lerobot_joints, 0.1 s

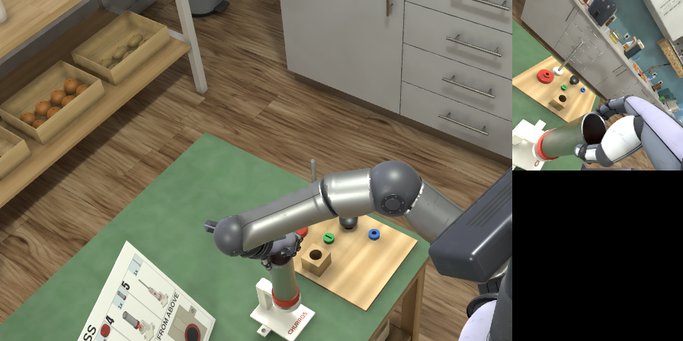R joints 136 -3 23 76 -39 -94 145, 504 -117 234, 0 -1 -100, -41 -91 1, 43, tips 14 11 104, 20 66 105, 5 67 105, -8 36 46. Torso joints 828. Base. Camera 52 589 1401, 38 -56 -73, -89 -44 -12
{"j1.pos": 136.2, "j2.pos": -2.6, "j3.pos": 23.3, "j4.pos": 75.6, "j5.pos": -38.8, "j6.pos": -93.6, "j7.pos": 145.4, "grip.pos": 54, "thumb_x.pos": 13.8, "thumb_y.pos": 10.7, "thumb_z.pos": 104.3, "index_x.pos": 20.2, "index_y.pos": 66.4, "index_z.pos": 105.3, "middle_x.pos": 5.5, "middle_y.pos": 66.9, "middle_z.pos": 105.2, "ring_x.pos": -8.3, "ring_y.pos": 35.9, "ring_z.pos": 46.4, "t1.pos": 828.5, "forward.pos": 0.0, "left.pos": 0.0, "turn_left.pos": 0.0}

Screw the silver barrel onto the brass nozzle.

{"j1.pos": 135.9, "j2.pos": -2.6, "j3.pos": 23.1, "j4.pos": 75.2, "j5.pos": -38.6, "j6.pos": -93.7, "j7.pos": 145.6, "grip.pos": 36, "thumb_x.pos": 14.8, "thumb_y.pos": 29.7, "thumb_z.pos": 101.3, "index_x.pos": 19.2, "index_y.pos": 57.4, "index_z.pos": 104.3, "middle_x.pos": 5.5, "middle_y.pos": 57.9, "middle_z.pos": 103.2, "ring_x.pos": -8.2, "ring_y.pos": 36.0, "ring_z.pos": 46.4, "t1.pos": 828.5, "forward.pos": 0.0, "left.pos": 0.1, "turn_left.pos": 0.0}
